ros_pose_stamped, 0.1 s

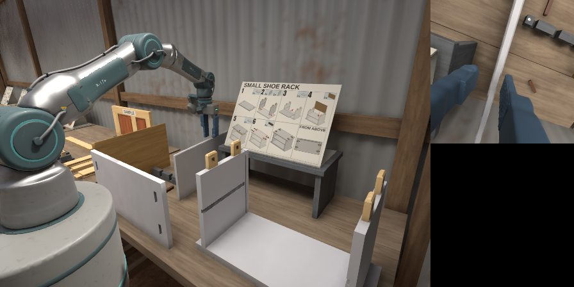R 758 -115 1013, 0 0 -100, 27 96 0, 36. Base. Camera -284 -555 1361, 88 34 -33, 34 -94 -5
pose: {position: {x: 0.7578, y: -0.1152, z: 1.0131}, orientation: {x: 0.136, y: 0.991, z: 0.000, w: 0.001}}
gripper: {position: 0.0357}
base: {forward: 0.0000, left: 0.0000, turn_left: 0.000}

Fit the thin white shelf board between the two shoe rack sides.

pose: {position: {x: 0.7451, y: -0.1133, z: 0.9823}, orientation: {x: 0.136, y: 0.991, z: -0.001, w: 0.000}}
base: {forward: 0.0001, left: 0.0002, turn_left: 0.000}
